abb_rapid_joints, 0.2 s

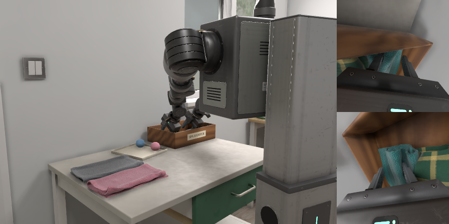R joints 54 -9 11 32 0 -50 -113, 820 -155 45, 59 20 -78, -74 -25 -62, 49. L joints 71 -20 -89 8 -38 -30 31, 763 11 46, 61 11 -79, 75 25 61, 50. Torso joints 752. Base. Camera -635 638 410, 90 -42 -15, -42 -91 0
T_ROB_R: MoveAbsJ [54.0,-8.5,11.4,32.5,0.1,-49.6,-113.1], vmax, fine, tool0;
T_ROB_R: g_MoveTo 49.3;
T_ROB_L: MoveAbsJ [70.9,-20.3,-88.6,8.0,-38.4,-30.3,30.8], vmax, fine, tool0;
T_ROB_L: g_MoveTo 49.8;
Set_torso [751.6];
Set_base [0.0,0.0,0.0];

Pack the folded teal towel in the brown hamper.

T_ROB_R: MoveAbsJ [54.3,-8.4,11.5,31.5,0.1,-49.3,-113.1], vmax, fine, tool0;
T_ROB_R: g_MoveTo 50.2;
T_ROB_L: MoveAbsJ [70.5,-20.1,-86.6,8.0,-37.4,-31.5,28.7], vmax, fine, tool0;
T_ROB_L: g_MoveTo 50.1;
